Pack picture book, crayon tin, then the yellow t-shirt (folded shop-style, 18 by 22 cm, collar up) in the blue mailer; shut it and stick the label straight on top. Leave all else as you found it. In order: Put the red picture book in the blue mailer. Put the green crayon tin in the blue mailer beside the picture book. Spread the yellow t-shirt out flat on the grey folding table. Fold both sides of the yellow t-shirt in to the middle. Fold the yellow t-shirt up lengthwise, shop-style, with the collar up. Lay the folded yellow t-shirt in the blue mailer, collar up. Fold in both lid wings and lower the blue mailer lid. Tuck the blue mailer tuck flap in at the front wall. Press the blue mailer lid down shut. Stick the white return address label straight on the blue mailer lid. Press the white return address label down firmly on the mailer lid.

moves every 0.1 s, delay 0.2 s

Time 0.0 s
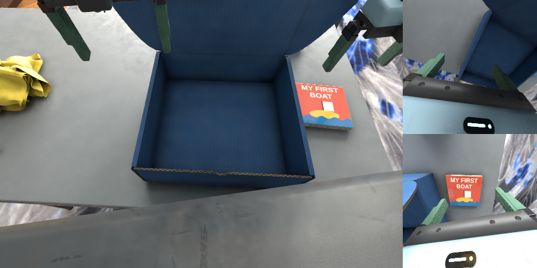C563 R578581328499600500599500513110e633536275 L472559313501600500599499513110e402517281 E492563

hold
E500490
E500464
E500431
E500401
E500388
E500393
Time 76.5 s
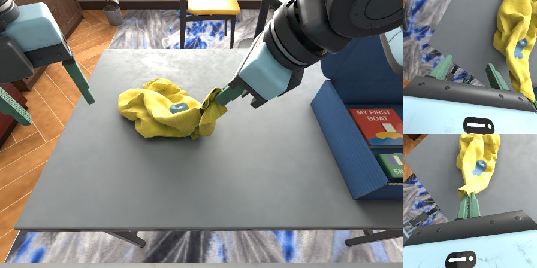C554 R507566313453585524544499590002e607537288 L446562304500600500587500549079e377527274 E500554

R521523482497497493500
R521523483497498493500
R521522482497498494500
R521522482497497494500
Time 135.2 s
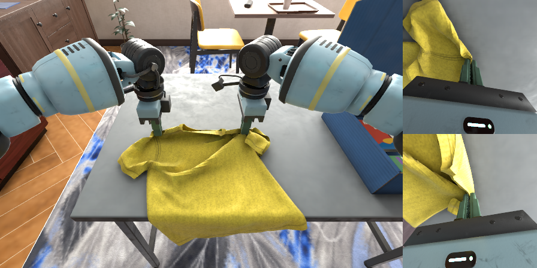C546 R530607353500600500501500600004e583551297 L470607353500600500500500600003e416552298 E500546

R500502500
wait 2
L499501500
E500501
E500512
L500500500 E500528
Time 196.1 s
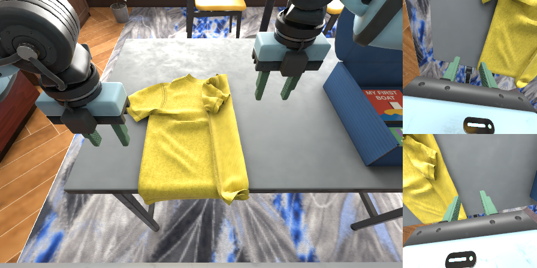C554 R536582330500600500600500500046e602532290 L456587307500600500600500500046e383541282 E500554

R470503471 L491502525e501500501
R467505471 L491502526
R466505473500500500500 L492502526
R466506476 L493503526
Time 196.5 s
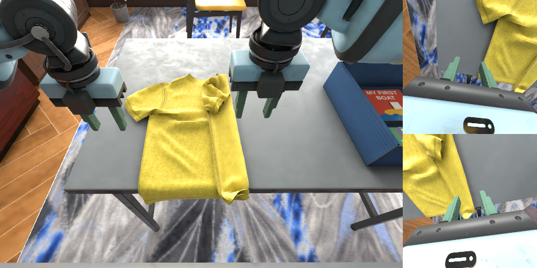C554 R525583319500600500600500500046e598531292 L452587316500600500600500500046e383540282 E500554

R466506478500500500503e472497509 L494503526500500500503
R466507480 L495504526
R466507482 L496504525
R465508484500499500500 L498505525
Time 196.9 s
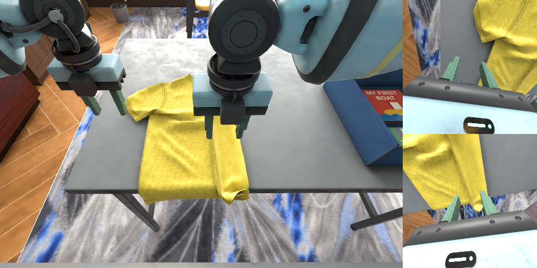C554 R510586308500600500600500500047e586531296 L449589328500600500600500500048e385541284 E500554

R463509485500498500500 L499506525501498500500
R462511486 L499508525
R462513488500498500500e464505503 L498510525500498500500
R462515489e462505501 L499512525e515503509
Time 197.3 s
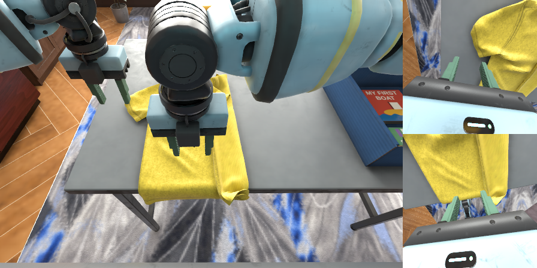C554 R493590300500600500600500502049e571532300 L448591340500600500600500502049e390543288 E500554

R462515490500498501500e461508499 L499513524500498501500
R465514492e465506497 L500511522
R470515493500499500500e471510497 L500514518500499500500
R476510496e477508497 L500508515
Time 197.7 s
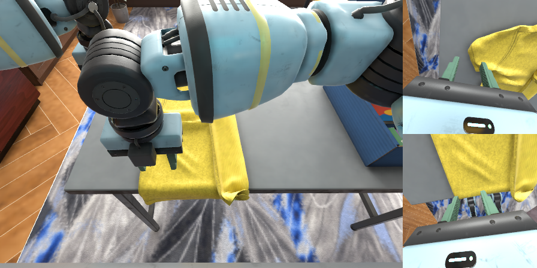C554 R476596295500600500600500504049e554535300 L448597351500600499600500504049e397544292 E500554

R484508498500499500500e484504497 L499507509501499500500
R492502500e492500498 L500501505
hold
hold
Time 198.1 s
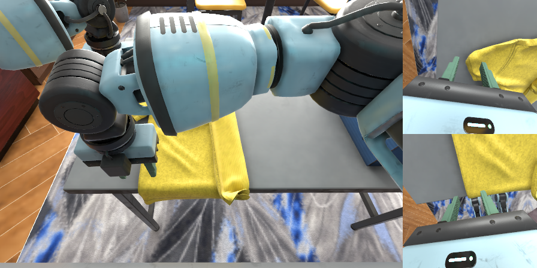C554 R467600294501600500600499505049e544538299 L448599356500600500600500505049e401546294 E500554

hold
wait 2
R500499500
hold
R500499500
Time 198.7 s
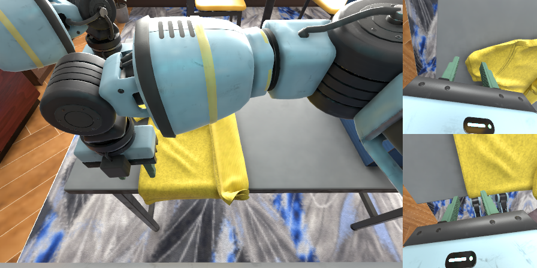C554 R467600294500600500600500505049e543538299 L448600356500600500600500505049e401546294 E500554

hold
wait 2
R500504499 L500503500
R500508499 L500507500
R500512499 L500510500
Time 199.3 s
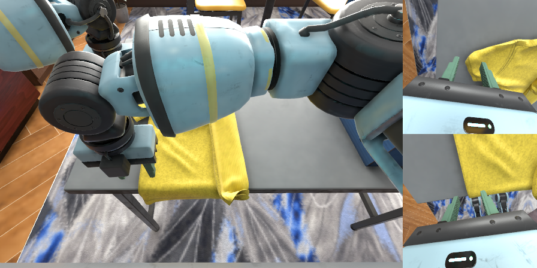C554 R467600294500600500600500505049e543538299 L448600356500600500600500505049e401546294 E500554

R500514499500500500497 L500512499500500500497
R501515498 L500513499
R501514498 L500512499
R500510499 L500509500
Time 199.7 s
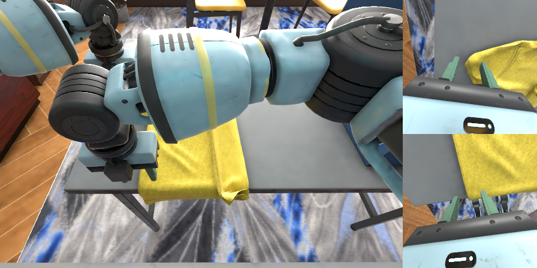C554 R467605293500600500600500505049e543540299 L448604356500600500600500505045e401548294 E500554

R500507499 L500506500
R500504500 L500503500
hold
hold
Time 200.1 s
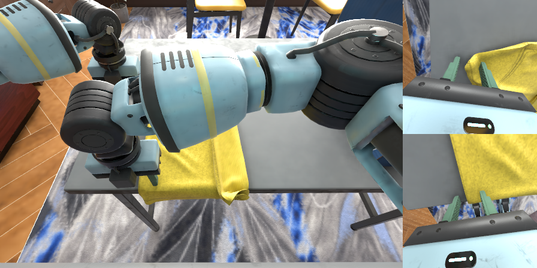C554 R467609293500600500600500505046e543543299 L448608356500600500600500505046e401550294 E500554

hold
R502501500500500500494 L502501500500500500494
R503501500500500500487 L503501500500500500487
R504501501 L504501500
R504501501500500501494 L503501500500500500494
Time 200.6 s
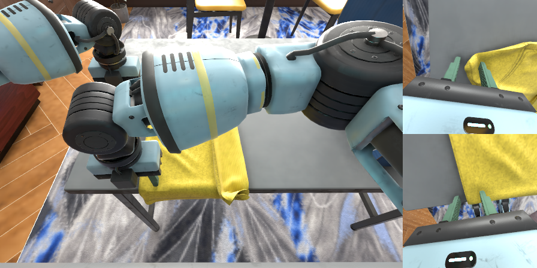C554 R467610293500600500600500505038e543543299 L448608356500600500600500505036e401550294 E500554

R504501500 L504501500
R503501500500500500493 L504501500499500500493
R504501500 L504501500
R504501500500500500494 L503501500500500501494
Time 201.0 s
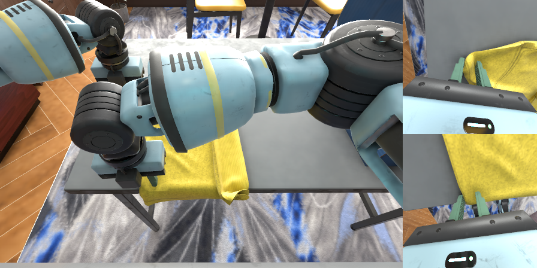C554 R469610293500600500600500505027e545543300 L449608356500600500600500505027e402550294 E500554

R504501500 L504501500
R504501500500500500495 L504501500500500500495
R504501500 L504501500
R504501501500500500495 L503501500500500500495
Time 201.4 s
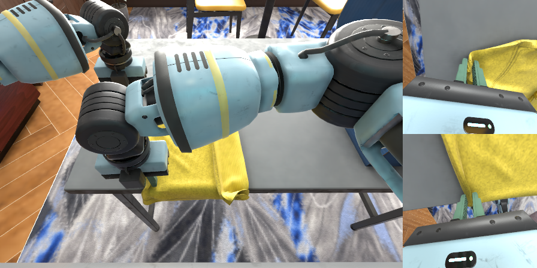C554 R471610293500600500600500505008e546543300 L451608356500600500600500505008e404550295 E500554

R503501501 L503501500
R502502500 L502501501
R502502500
L501501500
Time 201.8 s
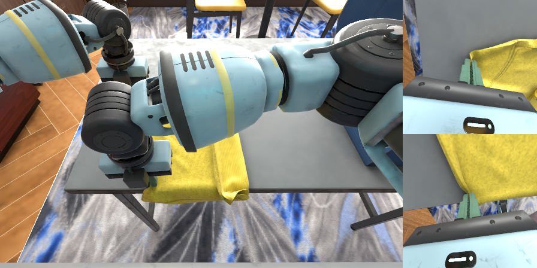C554 R472610293500600500600500505003e548543300 L453608356500600500600500505004e404550295 E500554

hold
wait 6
R501499500 L501497500
R501497500 L501492500
R501496500 L503488501
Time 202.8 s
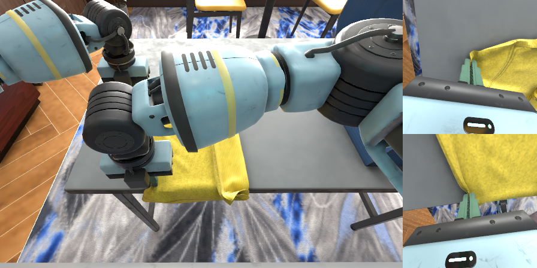C554 R472610293500600500600500505003e548543300 L453608356500600500600500505004e405550295 E500554

R501494500500500501500e502493500 L505486501
R502493500500500502500 L508484501
R504493500500500502500 L510484501500500501500
R505493500500500503500 L514485501
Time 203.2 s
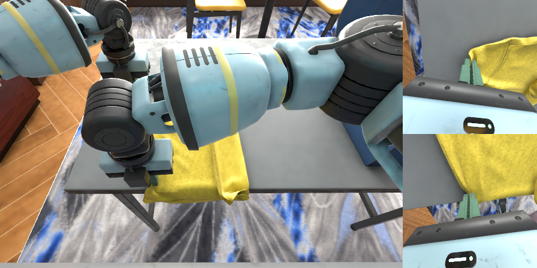C554 R473608293499600500600501505003e549542300 L454604356500600500600500505004e405548296 E500554

R506492501499500504500 L518484501500500501500
R507492501499500505500 L521485501500500502500
R509493500500500505500 L525486502500500502500
R510494500500500506500 L527488502500500502500
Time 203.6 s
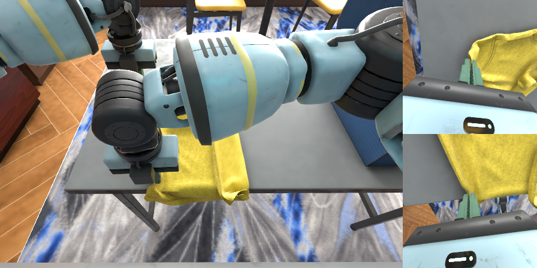C554 R475605293495600500600505505003e554540301 L460597356499600500600501505004e410545297 E500554

R510495501499500506500 L530490502500500502500
R510497501499500506500 L531493503500500502500
R511498500499500507500 L532496503500500502500
R511499500500500507500 L532500502500500502500
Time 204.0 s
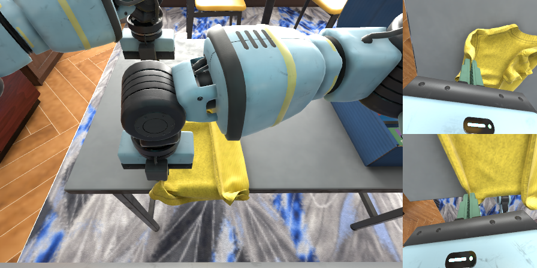C554 R479602293486599499599514505003e563541301 L472592357496600499600504505004e422542300 E500554

R510500501500500507500 L531502502501500502500
R509502501500500506500 L528505502501500502500
R509503500499500505500 L525508502500500502500
R508504500499500505500 L522511502
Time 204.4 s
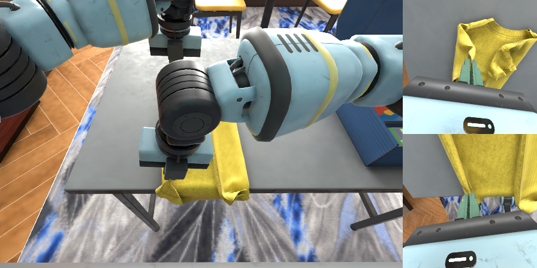C554 R483601293476597499597524505003e573543300 L486591358493600500600507505004e437541301 E500554

R506505500500500504500 L519511502500501501500
R505505500500500503500 L515512501
R504506500500500503500 L512513500500500501500
R503506501 L509514500
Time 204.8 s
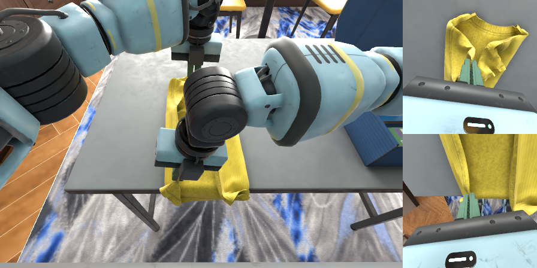C554 R487603293470595498595530505003e580547299 L495595358491600499599509505004e450543300 E500554

R502506501500500501500 L506513501
R501505500 L503512501
R500505500e501500500 L502510500
L501506500
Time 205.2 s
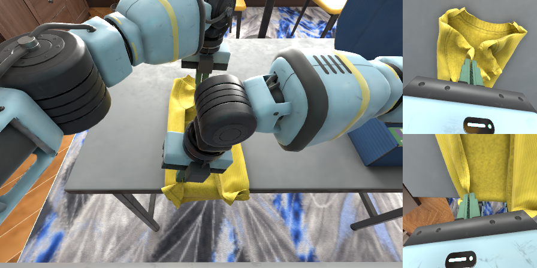C554 R488605294467594498594533505003e583549298 L500600358490599499599510505004e456546299 E500554

hold
hold
hold
hold
R502500500 L501499500
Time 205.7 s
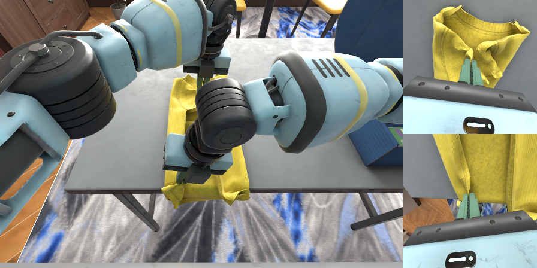C554 R488607294466594498594534505003e584549298 L500604359490599499599510505004e458547299 E500554

R503500500 L503499500
R505500500 L505499499500500499500
R506500500 L506499499500500498500
R506500500 L506498500500500497500
R506500500 L506498500500500497500
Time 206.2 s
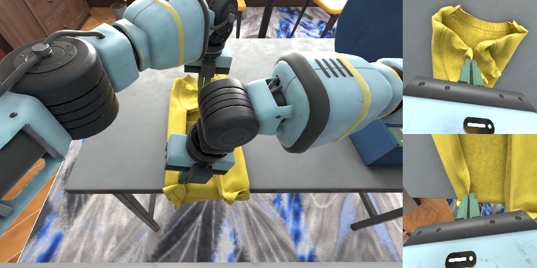C554 R490607294466594499594534505003e585549298 L501603358491600499599510505004e459547298 E500554

R505500500 L505499500
R503500500 L503500500501500499500
L502500499
hold
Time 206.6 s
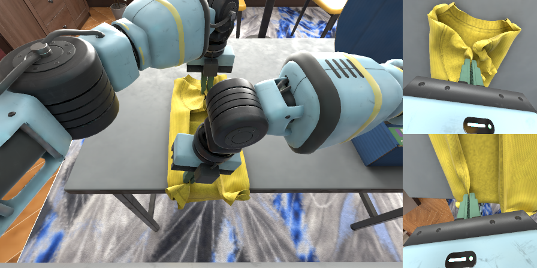C554 R492606294466594498594534505003e587549297 L504603358494600499600506505004e459547298 E500554

hold
hold
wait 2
R500500500500500501521 L500500500500500500519
L501499500
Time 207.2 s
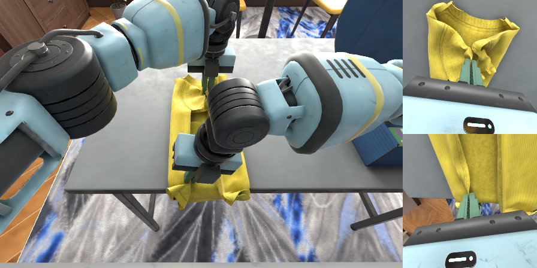C554 R492606294466594498594534505003e588549297 L504603358495600500600505505004e458547299 E500554

R501499499500500500500 L502499500
R501499497 L502499500
R501500494 L502500500500500499500
R502501492 L504500499500500498500
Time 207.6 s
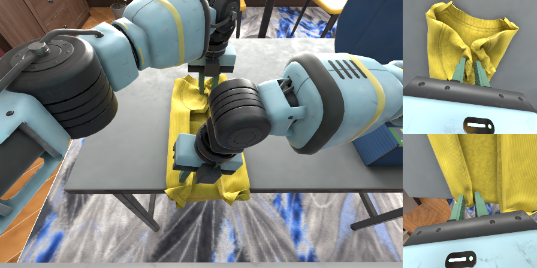C554 R492606294466594498594534505024e588549297 L505602358495600500600505505023e458547298 E500554

R504501490 L505500499500500497500
R505501489 L505499499500500497500
R506501488 L505499498500500497500
R507500488 L505499498500500497500
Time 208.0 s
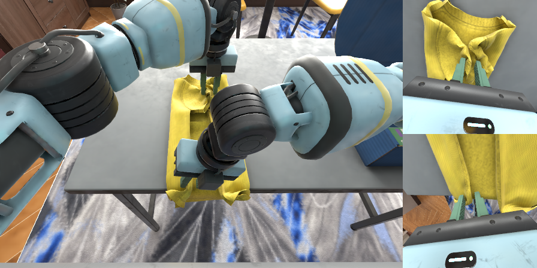C554 R493606290466594498594534505024e589549297 L506602358497600500600503505023e458547299 E500554

R509500490 L505499499500500497500
R509500491e508497497 L505499499500500497500
R508500493e507495498 L505500499500500497500
R506500495e506498498 L503500499
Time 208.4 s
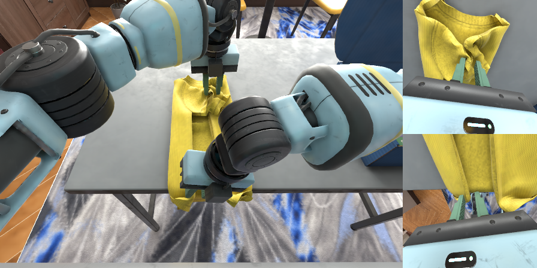C554 R497607285466594498594534505024e592550296 L508602357502600500600498505023e457547299 E500554

R505499496500500500503 L502498499500500499503
R503491499500501499500 L501490499500501500500
R502484500500502497500 L499482498500502502504
R502476501500502495500 L497474496500503503500
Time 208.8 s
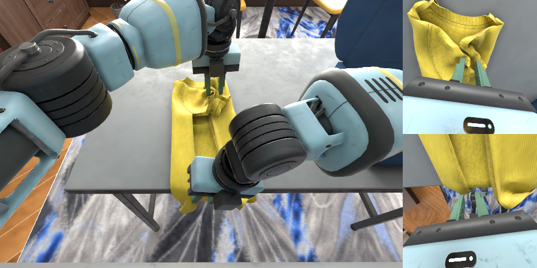C554 R499606283466594499594534505027e594549295 L510601357505600500600495505026e456547299 E500554

R503473501500502494506 L494471495500503503503
R505476503501500494500 L491476494500500503500
R507482504501497494500 L488483492500496502500
R511485507500494494500 L484488490500493500500
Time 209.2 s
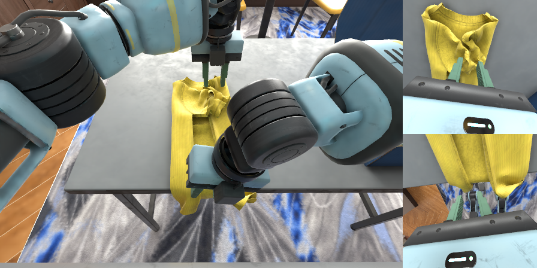C554 R501597283472596500596528502033e592541296 L509591355501600500600499501033e455541299 E500554

R515488510500493494505 L479489489500492500505
R520489514501493494500 L474490488499492500500
R525490516501492494503e513488493 L470490487499493500503
R529491519501492494500 L464492486500493500500
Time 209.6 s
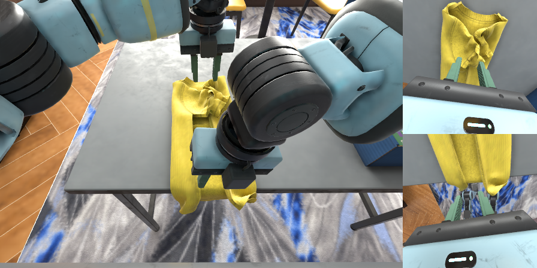C554 R504591285479598499598521508038e593536295 L503586352500600501600500509038e443538301 E500554

R533492522501492494500 L459493485500492500503
R536494524501492493500 L455494484499492500500e450497491
R540495526501493493504 L452496483499492500500e448497487
R539497526501493494500 L452498483499493500500
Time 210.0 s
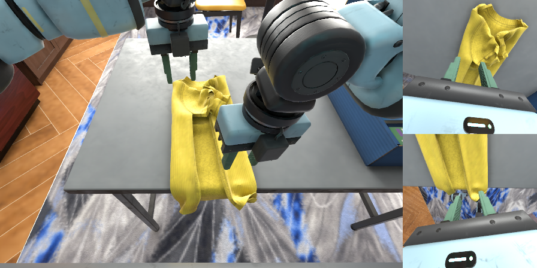C554 R518586294489599499597511521041e601532291 L487581345500600501598500521044e424537300 E500554

R535498524501494495500 L456499484499495500500
R528499519501496496500 L466499488499496500500
R520499513500497498500 L476500492500497500503
R511500507500498499500 L488500496
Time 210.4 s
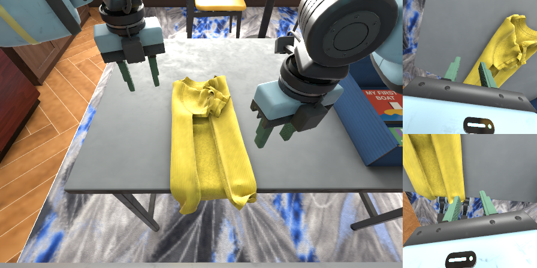C554 R534584305498600500595502532045e610532285 L466580338500600500595500531044e403537294 E500554

L496500499
L500500500499500501500
hold
hold
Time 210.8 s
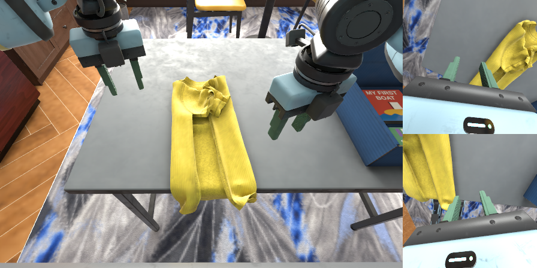C554 R540584309500600500594500535045e613533283 L460579336501600500594499534047e397538291 E500554

hold
hold
L502500500500499499500
L505501499500499497500
L509502497499498495500e498501499
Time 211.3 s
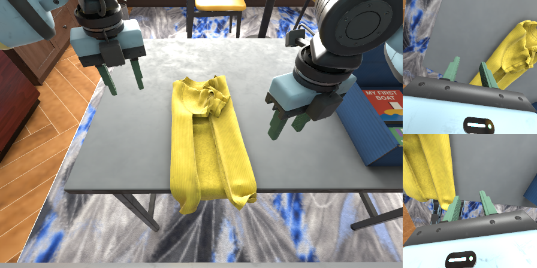C554 R540584309500600500594500534045e612533283 L460580336500600500594500534047e398537292 E500554

L512502495497497493500e497499498
L516501494497496491500e498501499
L519501494496495489500e498501499
L522501493495493487500e498501499
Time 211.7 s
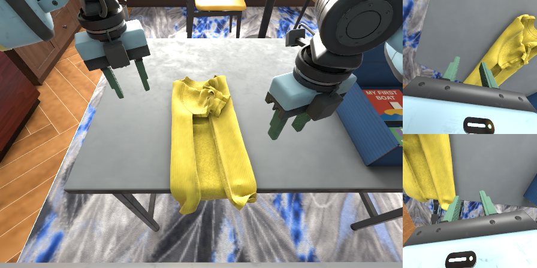C554 R540584309500600500594500534045e612533283 L464580335509600497592493538047e397538291 E500554

L525498492494492486500e498501499
L529496490492491484500e499504500
L531494490491489483500e496505498
L532490490489487481500e496503498
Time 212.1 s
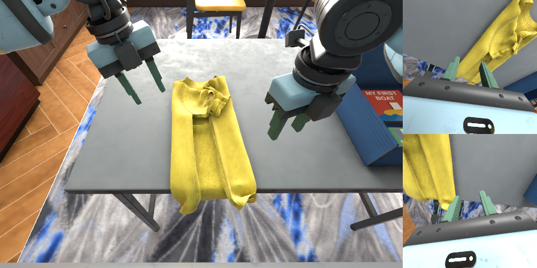C554 R540585309500600500594500534045e612533283 L473580332525596492586481547047e396538291 E500554

L533486491487486480500e496505498
L534482492485485479500e496505498
L534477494483483478500e496504498
L532473497481481478500e496504498
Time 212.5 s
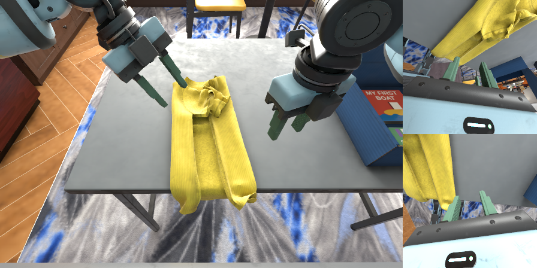C554 R540584309500600500594500534045e612533283 L489575327556581484566468568047e395540291 E500554

L530470501478480477500e496506498
L526467506476479477500e496506498
L522464512473477477500e496506498
L517465518471477478500e495506497
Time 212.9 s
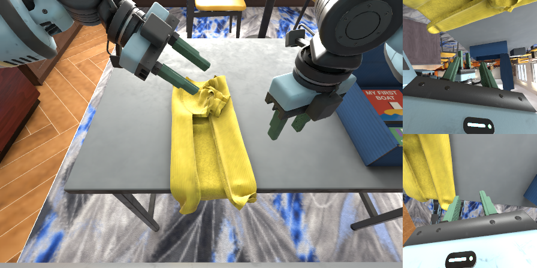C554 R540584309500600500594500534045e612533283 L502562327584552483532477592047e394542290 E500554

L511467524468476478500e495506497
L504470530466475478500e495506497
L497474536464475478500e495507497
L491481541463475479500e497506498
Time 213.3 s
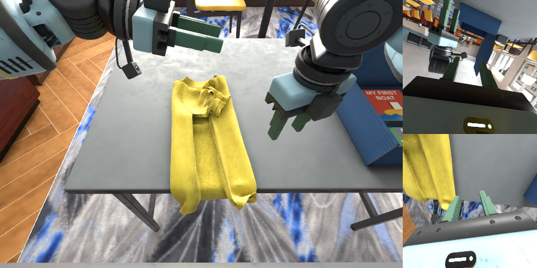C554 R540584309500600500594500534045e612533283 L508547335599517501496518598047e392543289 E500554

L486490544461475479500e496506497
L491490541465477480500
L500488536469479483500
L507490530471480486500
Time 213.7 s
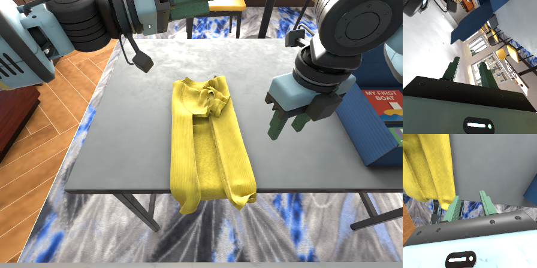C554 R540584309500600500594500534045e612533283 L505541351595497530479566572047e390546288 E500554

L508498526471481488500e517495510
L507508522470482490500e518498510
L506517515469483493500e519497510
L507522508468484496500e519495509
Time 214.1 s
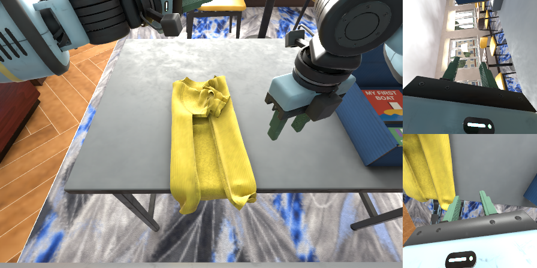C554 R540585309500600500594500534045e612533283 L506538366579500562484596521047e396544291 E500554

L507528500468486498500e518494508
L503524499471486501500e518489507
L498515501475485504500e520486507
L493507501478485506500e519485506
